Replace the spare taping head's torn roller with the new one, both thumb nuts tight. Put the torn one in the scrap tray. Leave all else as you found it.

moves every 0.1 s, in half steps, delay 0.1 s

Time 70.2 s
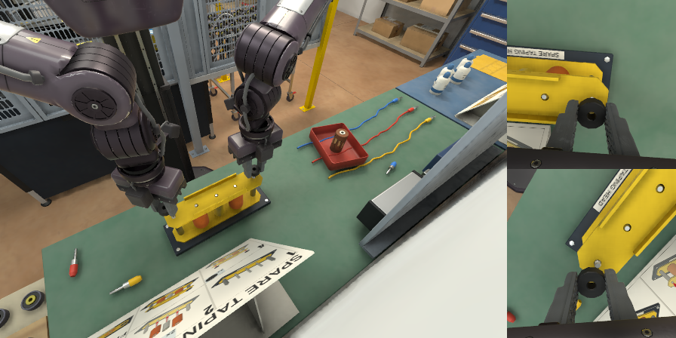C551 R458615309499600500598501479027e394508301 L503617338500600500584500555027e537523398

R499518502
L497500501
hold
hold
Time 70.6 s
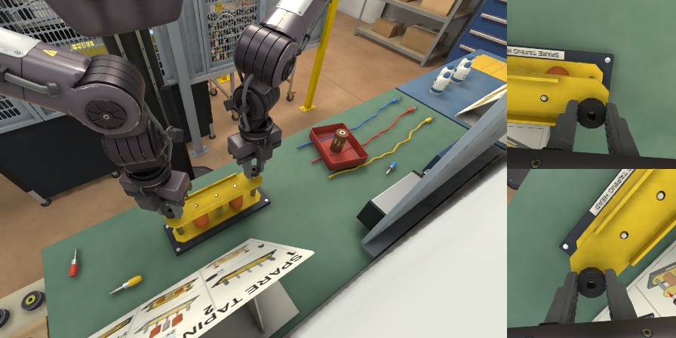C551 R458617309500600500598500479027e394510301 L503617338500600500583500555027e537523398

hold
hold
L498498503
R496500502 L498498503
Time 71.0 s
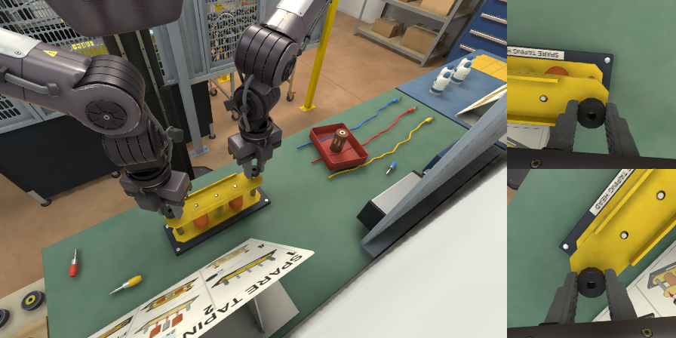C551 R458617309500600500598500479027e394510301 L503617339500600500583500555027e537523398

L498498503
hold
hold
R499502502 L499504502
R499508502 L499508502
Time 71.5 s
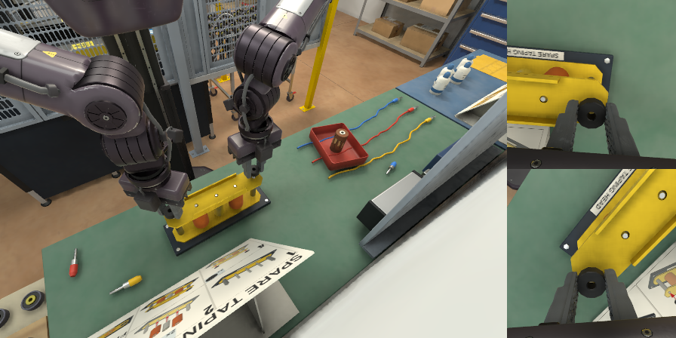C551 R458617309500600500598500479027e394510301 L503617339500600500583500555027e537523398

R498510503 L497510501
R499508502500508500500 L497508501500508500500
R499504502500548500500 L499504502499550502500
R499500502500592500500 L498500503499594502500e497478489
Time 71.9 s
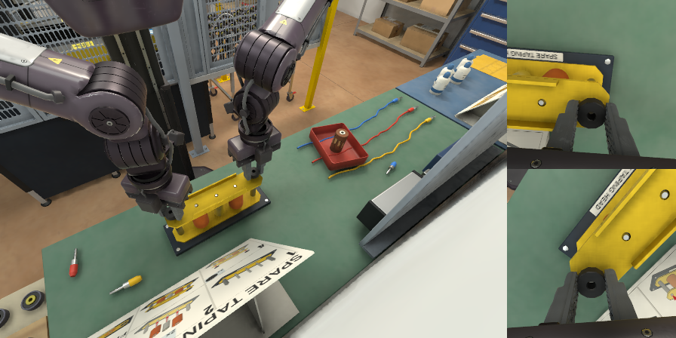C551 R458619309500600500597500477027e395511301 L503619339500600500585500553027e536524398

R499500502500614500500 L498500503500612500500
R499500502500618500500 L499500502500616500500
R498500503500616500500e495524501 L498500503500618500500e497472489
R496500502500616500500 L498500503500616500500
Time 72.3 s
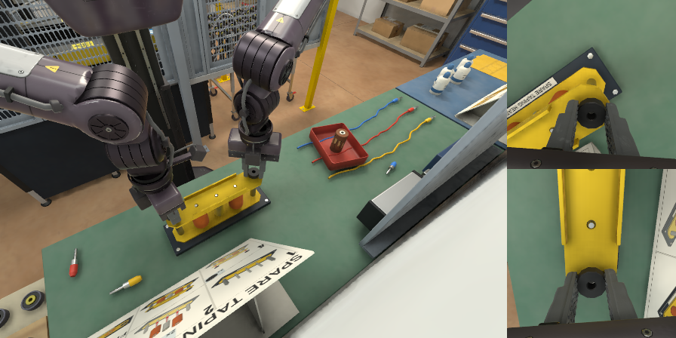C551 R458619309500600500543500410027e392518300 L503620339500600500594500467027e536517396

R496500502500616500500 L498500503500616500500
R496500502499618502500 L498500503500618500500e491474483
R496500502499618502500 L498500503500618500500
R496500502500616500500e501518503 L498500503500616500500
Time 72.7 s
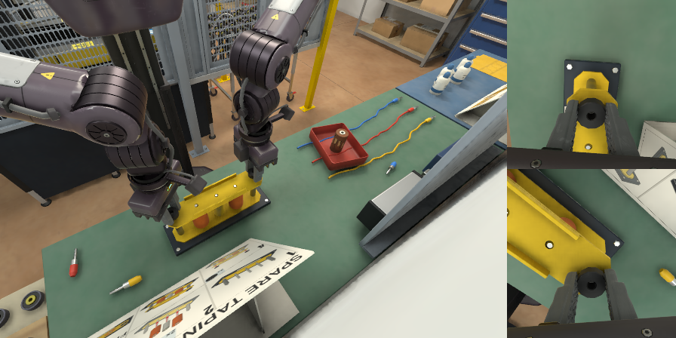C551 R458620309500600500457500410027e389524301 L503620339500600500533500406027e535511393

R498500503500616500500e506504501 L498500503500616500500
R498500503499616502500 L498500503500616500500e485468482
R498500503500616500500e506502501 L500500504500616500500
R498500503500618500500 L498500503500618500500e492488490
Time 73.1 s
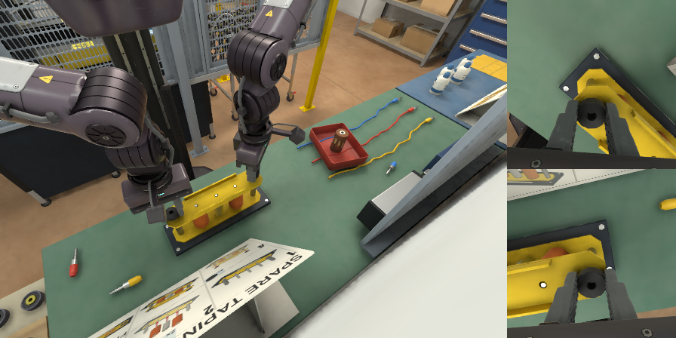C551 R458620309500600500406500466027e389525301 L503620338500600500458500409027e533506391

R498500503500616500500e509498501 L498500503500618500500e498506496
R498500503500616500500 L498500503500616500500e498506496
R498500503500616500500e506500501 L498500503500616500500e498506496
R498500503500618500500e506502501 L498500503500616500500e499510497
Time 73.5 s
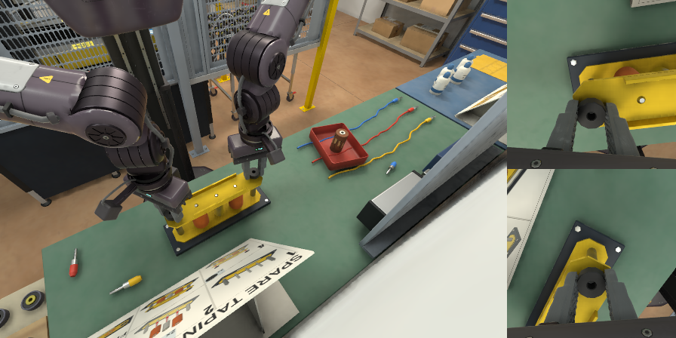C551 R458620309500600500420500560027e389525301 L503620338500600500401500486027e532504390

R498500503500618500500e506498501 L498500503500618500500e496502495
R498500503500616500500e504502500 L498500503500616500500e497502493
R498500503500616500500e506500501 L498500503500616500500e500508500
R498500503500610500500e506502501 L498500503500608500500
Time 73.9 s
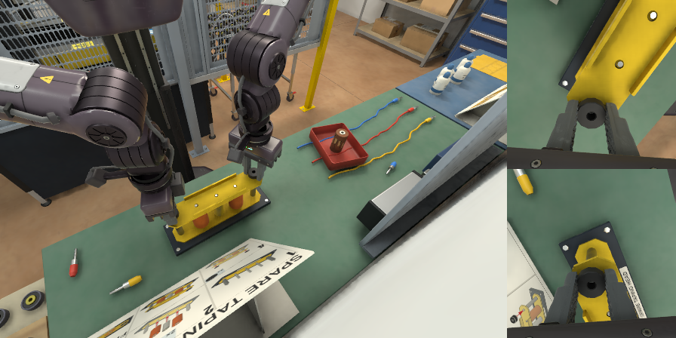C551 R458620309500600500496500600027e389524301 L503620338500600500427500568027e532504390

R499500502500568500500 L500500504500568500500e492496490
R499500502500524500500 L498500503500524500500
hold
hold
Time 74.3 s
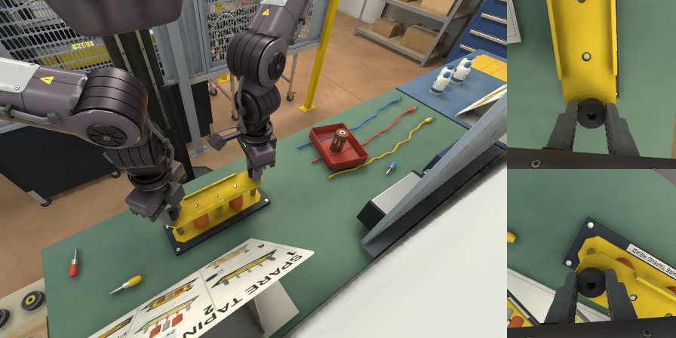C551 R458620309500600500537500593027e389525301 L503620338500600500460500592027e531503390

R499500502500498500511 L500500504500500500511
hold
hold
hold
hold
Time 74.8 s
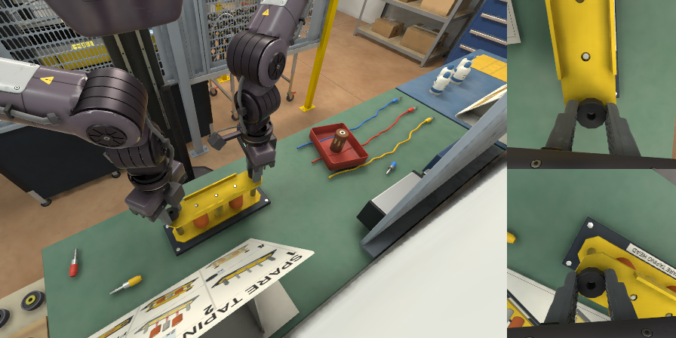C551 R458620309500600500537500593027e389525301 L503620339500600500461500592035e531503390

R499498502
R499498502500492500500 L498498499500492500500
R499498502500452500500 L498498499500452500500
R499498502500410500500 L499498502500408500500
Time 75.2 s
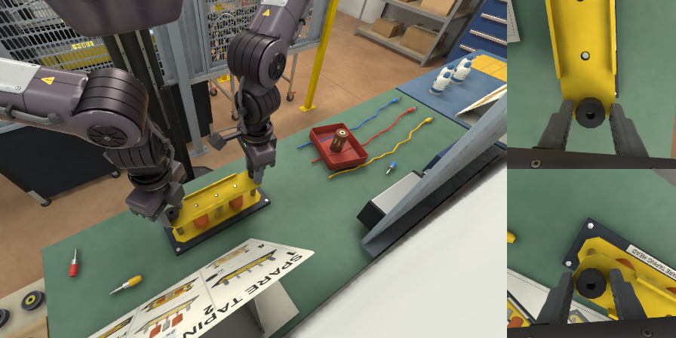C551 R457620309499600500530500595038e390524301 L503620339500600500454500589038e532505390

R499496502500392500500e513474498 L499498502500390500500
R501498503500388500500 L501498503500388500500
R499498502500388500500 L499498502501388498500
R499498502500388500500e513474501 L499498502501388498500
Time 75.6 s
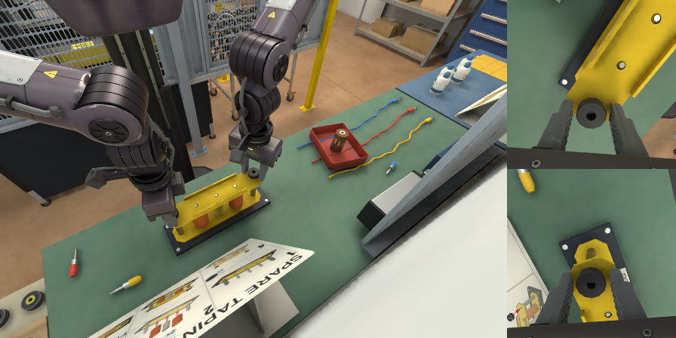C551 R458620309500600500452500587038e392519300 L503620339499600500404499527038e535512393

R499498502501388498500 L497498501500388500500
R499498502500388500500e515472502 L499500502498388499500
R498500503500388500500 L498500503500388500500
R499498502500386500500e519470504 L498498503500388500500e499524502
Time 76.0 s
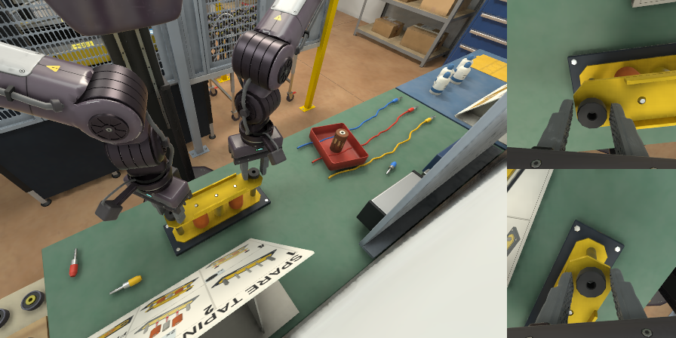C551 R458620309500600500405500531038e394514301 L503620339500600500411500454038e536517396

R498498499500386500500 L499498502501388498500
R497498501500388500500 L497500501500388500500
R498498503500388500500e519470507 L499500502500388500500
R499498502500388500500 L499498502500388500500
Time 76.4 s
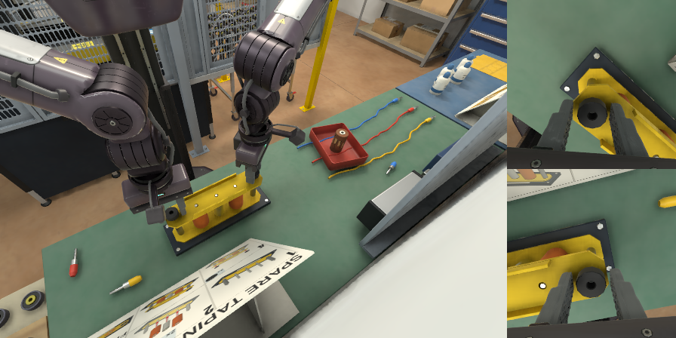C551 R458620309500600500415500448038e397508301 L502620339500600500476500403038e537522398

R499498502500388500500e511488504 L499498502500388500500e497512498
R499498502500388500500e502502501 L501500503500388500500e495500492
R499500502500388500500e500500500 L497498501500388500500
R497500501500388500500e502504501 L497498501500388500500e495500492
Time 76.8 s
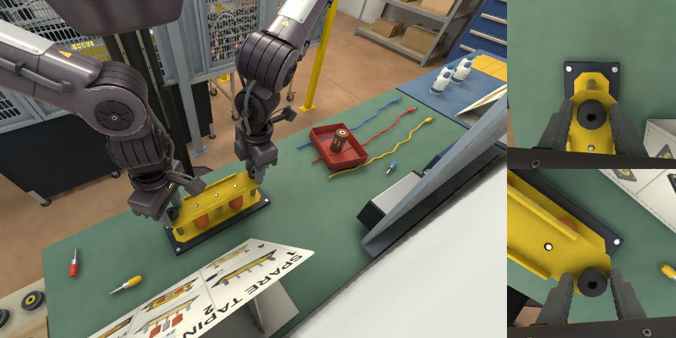C551 R458620309500600500494500400038e399504302 L503620339500600500566500425038e537526399

R497498501500388500500e500502500 L498500503500388500500
R499498502500388500500e504500500 L499498502500386500500e497496493
R498500503502388501500e504504500 L498500503502388501500
R499498502500396500477 L500496500500396500477
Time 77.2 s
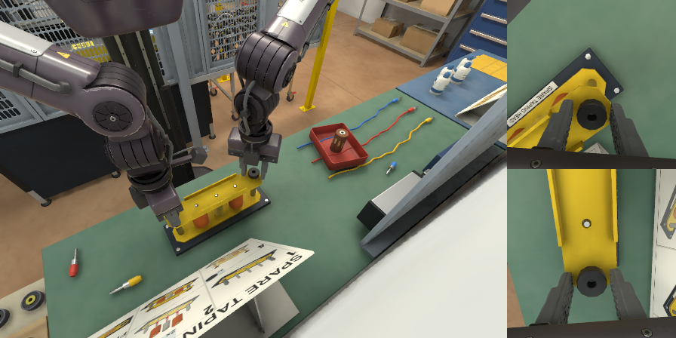C551 R458620309500600500571500430038e399504302 L503620339500600500600500501038e537525399

R497500501500436500500 L498500503500434500500
R499498502500478500500
hold
R499498502500500500500 L499498502500500500500
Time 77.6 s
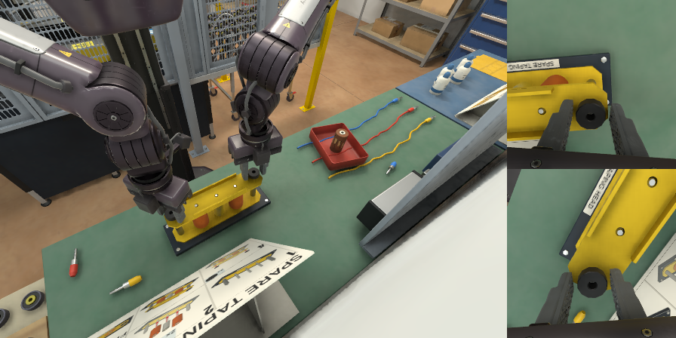C551 R458620309500600500593500463032e400502303 L503620339500600500592500540038e537527400

hold
R497498501500508500500 L499498502500508500500e498492492
R497498501500550500500 L499498502500550500500e497484486
R497498501500594500500 L499498502500594500500
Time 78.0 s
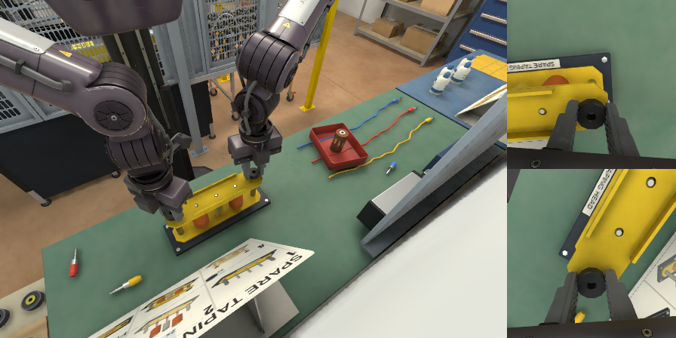C551 R458620309500600500590500456027e399504302 L502620339499600500595500533027e537526399

R496498502500612500500 L499498502498612499500
R496498502500616500500 L499498502498616499500e497474486
R496498502500616500500 L499498502500618500500
R496498502500616500500 L499498502500616500500
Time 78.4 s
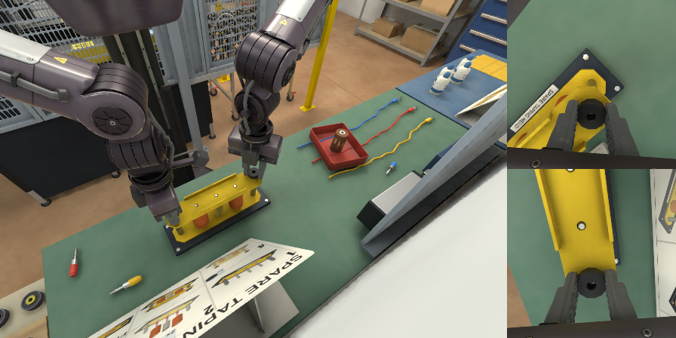C551 R458620309500600500527500404027e395511301 L503620339500600500587500451027e536520397

R496498502500618500500 L499498502498616499500
R496498502500618500500 L499498502498616499500e493472484
R498498503500616500500 L498498503500618500500
R498498503500616500500 L498498503500618500500
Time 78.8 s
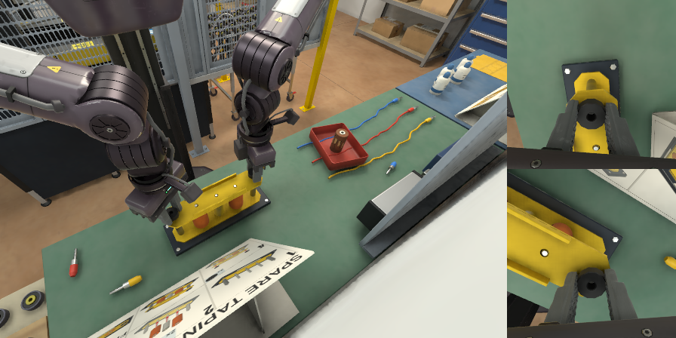C551 R458620309500600500442500419027e392518300 L503620339500600500517500401027e535515394

R498498503500616500500e495524501 L498498503500616500500e491472483
R498498503500616500500 L498498503500616500500
R498498503500616500500 L498498503500616500500
R498498503500618500500 L498498503500618500500e485470482
